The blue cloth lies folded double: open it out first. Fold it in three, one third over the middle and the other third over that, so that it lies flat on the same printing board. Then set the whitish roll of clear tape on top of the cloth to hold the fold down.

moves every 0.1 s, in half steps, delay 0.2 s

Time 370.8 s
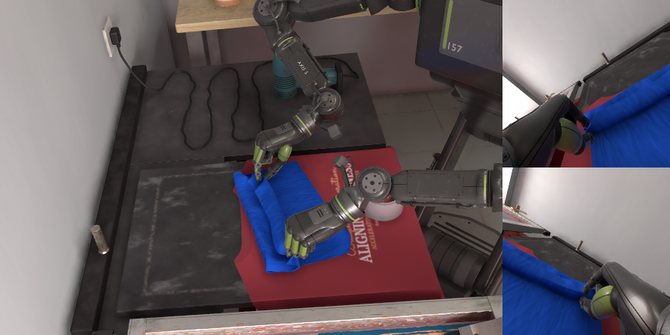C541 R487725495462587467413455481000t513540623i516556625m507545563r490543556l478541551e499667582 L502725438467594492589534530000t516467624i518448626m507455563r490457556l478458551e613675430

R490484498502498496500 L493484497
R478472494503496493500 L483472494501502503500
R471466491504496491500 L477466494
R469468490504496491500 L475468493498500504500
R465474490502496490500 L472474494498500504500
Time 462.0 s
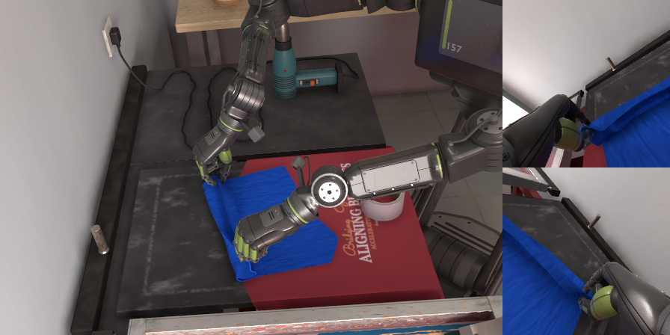C541 R460726495503600501407503464000t516539623i516557624m507545562r490543556l478542551e496660578 L480719431470595492592531525000t515459623i516443625m507455563r490457556l478458551e592665446

L527524508505498485500
L517522506503498488500
L509512504
L505502503501500498500
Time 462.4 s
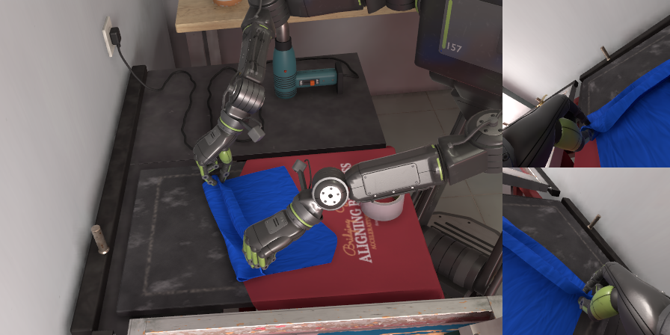C541 R460726495503600501407503464000t516539623i516557624m507545562r490543556l478542551e496660578 L485725432482598494594519528000t515460623i516443625m507455563r490457556l478458551e592666446

hold
hold
hold
hold
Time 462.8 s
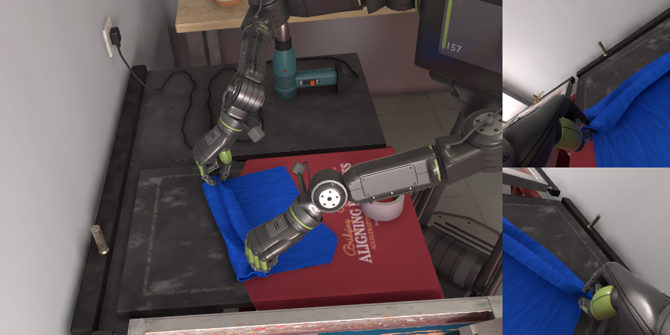C541 R460726495503600501407503464000t516539623i516557624m507545562r490543556l478542551e496660578 L486726432483598495594517528000t515460623i516443625m507455563r490457556l478458551e592666447

L510492502502500496500
L515490505501498494500
R504498502 L519492507502496490500
R506498501 L523496508503496488500
R506498501 L520498509504496486500
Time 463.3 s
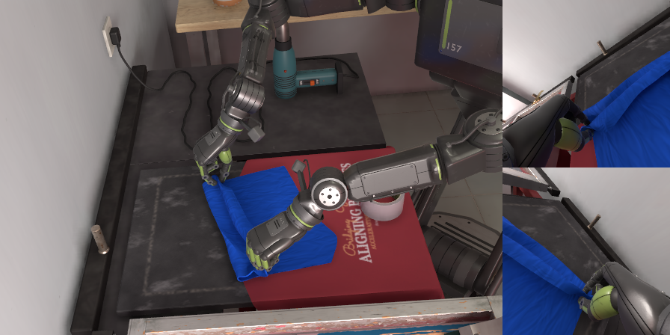C541 R460726495503600501407503464000t516539623i516557624m507545562r490543556l478542551e496660578 L487725433486599495595515529000t515460623i516443625m507455563r490457556l478458551e592665446

R506498501t501510497 L515502507503498488500i502512496
R507500503t500504499i501495498m500500502r500499502l500499501 L513502506503500493500t501496498i501506498m500500502r500501502l500501501
R511500505t500493501i500506500m500499507r500499504l500499503 L514502504t500508500i499494500m499501507r500502506l501503503
R514498504t499485501i499513501m500500507r500497507l501497506 L514498502t500516501i499486501r500502505l501502507
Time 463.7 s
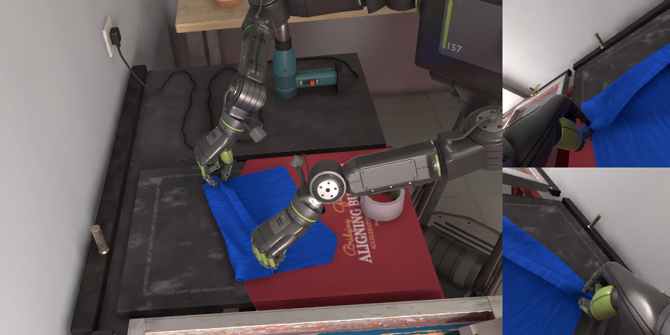C541 R461726495503600501407503464000t516538623i516557624m507545562r490543556l478542551e497660579 L491726434496600498595504532000t515460623i516443625m507455563r490457556l478458551e592663446

R514496502t499484501i499514501m499499509r500498507l501498507 L516496503t499518501i498484501m499501509r500501507
R516494503e498492499 L518492504t500512501i499490501m500500505r500501505l500500504
R516488503t500496500i500503500r500500503 L518488504m500500503r500501503
R514476502 L516478503t500501500m500500501r500500502l500500502
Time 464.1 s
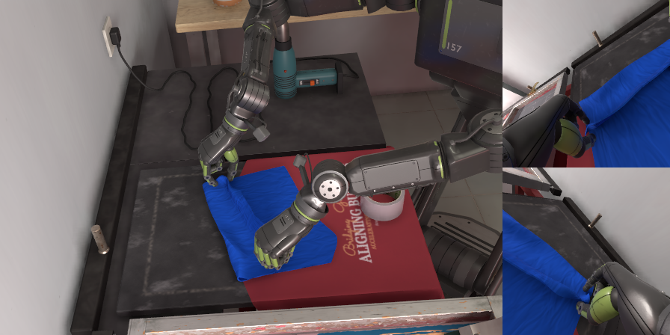C541 R463727496503600501407503464014t515526624i515568625m507544570r490540563l479539557e497660580 L493726435497600499595504532014t515473624i515432625m506457570r490459562l479461557e594663443

R514466502m500500501 L514468504m500500501
R514458504 L514458504
R514452504501500498500 L515452505
R516454503 L516454503
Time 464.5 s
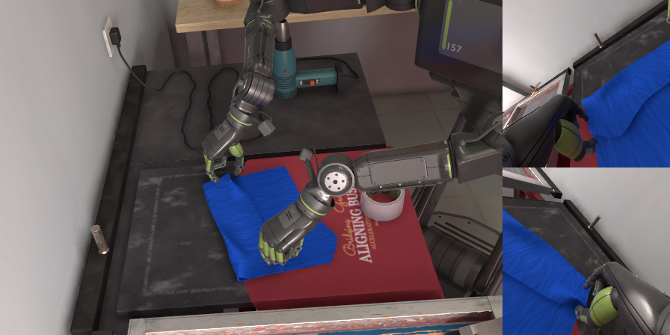C541 R466721497503600501407503464020t515522624i516571625m506543574r490540566l479539559e497657582 L496721436497600498595504532020t515478624i515428626m506457574r490460566l478461560e597659437

R517462501 L518462504
R513478501 L514478502
R506492501 L505492503
hold
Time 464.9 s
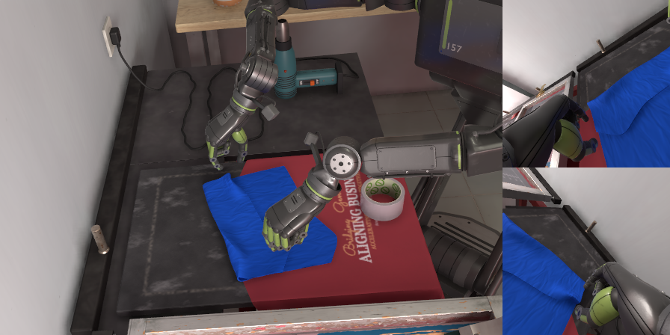C541 R469713497503600501407503464020t515522624i516571625m506543574r490540566l479539559e497655583 L499712436497600498595504532020t515478624i515428626m506457574r490460566l478461560e600655433

hold
R527504508497498501500t500494500i499506500 L523504513502502501500t500506500i500495499
R555510514497496503500 L544512525504506502500
R576516522496496505500 L562518533504510502500t500505500i500495500e546522466
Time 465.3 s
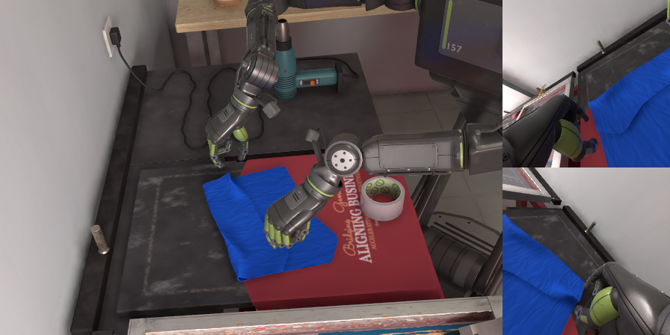C541 R469713497503600501407503464020t515522624i515572625m506543574r490540566l479539559e497655584 L500713437497600499595504531021t515478624i515428626m506457574r490460566l478461560e602655432

R586520524494496504500 L568522540504510500500e547522469
R582520522495494502500 L564522538504510500500
R569518518495496502500 L553518533504508500500
R552514515496498500500 L541514526504506500500
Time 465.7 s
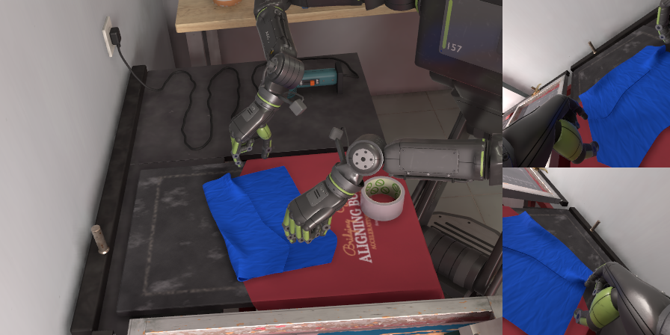C541 R486717502500600497408499460028t515517624i515577625m506543574r490540566l479539559e499657590 L513717444496600502597504525029t515484624i515422625m506457574r490460566l478461560e612659425

R539508511497498501500 L531510519504506500500
R523504506 L519504511
hold
L503498499
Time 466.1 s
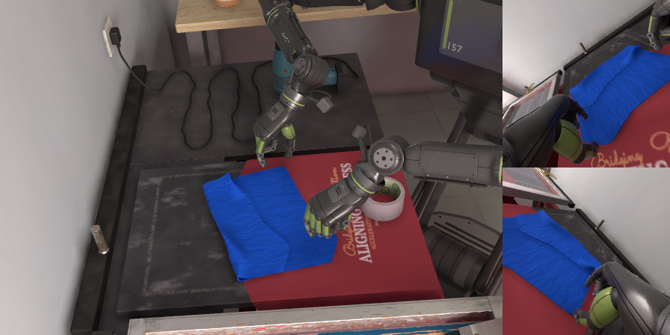C541 R496720505499600494409497459029t515517624i515577625m506543574r490540566l479539559e500658592 L521720450496600505598503521029t515484624i515422626m506457574r490460566l478461560e617660422

hold
R503500499 L502500501
R501514498 L499514502
R499528497501500498500 L496532505498500499500
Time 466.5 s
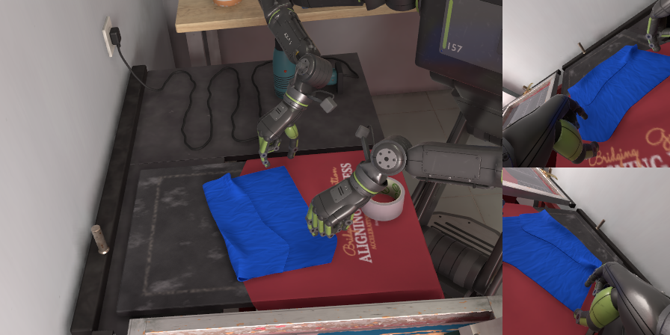C541 R496720505499600494409497459029t515517624i515577625m506543574r490540566l479539559e500658592 L521720450496600505598503521029t515484624i515422626m506457574r490460566l478461560e617660422

R500532496 L496536505
R502528496500502500500 L497528503
R503518499 L499518502
R502508501 L502508501500500500500
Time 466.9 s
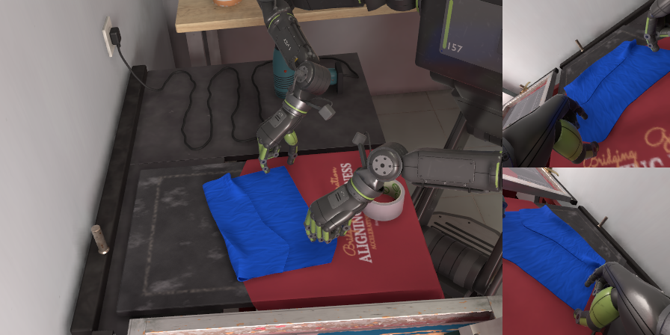C541 R496727504500600495409498459029t515517624i515577625m506543574r490540566l479539559e500661590 L520727450497600504598503521029t515484624i515422626m506457574r490460566l478461560e615664424

R502504501 L504504502
R503504499
L503502499i500501500
hold
